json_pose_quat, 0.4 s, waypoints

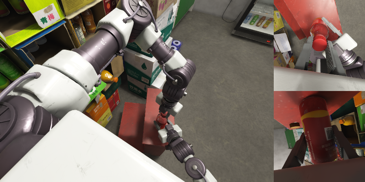R 434 79 563, 55 67 -50, -77 64 1, 58. L 428 72 673, 0 0 -100, -24 -97 0, 31. Camera 115 38 1300, 48 30 -83, 53 -85 0
{"right": {"position": [0.434, 0.079, 0.563], "rotation": [0.450, -0.369, 0.785, 0.215], "gripper": 0.058}, "left": {"position": [0.428, 0.072, 0.673], "rotation": [0.002, -0.993, 0.120, 0.000], "gripper": 0.031}}

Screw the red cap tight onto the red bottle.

{"right": {"position": [0.434, 0.079, 0.564], "rotation": [0.452, -0.371, 0.783, 0.214], "gripper": 0.050}, "left": {"position": [0.428, 0.071, 0.671], "rotation": [-0.001, -0.849, 0.528, 0.002], "gripper": 0.000}}
